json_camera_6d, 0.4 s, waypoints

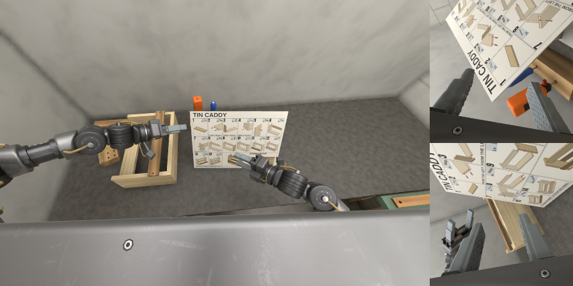R 95 66 630, -74 -32 59, 26 68 69, 44. L -143 -57 639, 82 -16 55, -54 10 84, 67. Base. Camera 764, 0 -53 -85
{"right": {"position": [0.095, 0.066, 0.630], "rotation": [0.619, -0.666, 0.417, 0.264, 0.676, 0.688], "gripper": 0.044}, "left": {"position": [-0.143, -0.057, 0.639], "rotation": [0.192, 0.981, 0.002, -0.539, 0.104, 0.836], "gripper": 0.067}, "base": [0.000, 0.000, 0.000]}

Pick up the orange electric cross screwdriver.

{"right": {"position": [0.095, 0.066, 0.630], "rotation": [0.619, -0.666, 0.417, 0.264, 0.676, 0.688], "gripper": 0.044}, "left": {"position": [-0.164, -0.157, 0.692], "rotation": [-0.282, 0.895, 0.345, -0.501, -0.444, 0.743], "gripper": 0.067}, "base": [0.000, 0.000, 0.000]}
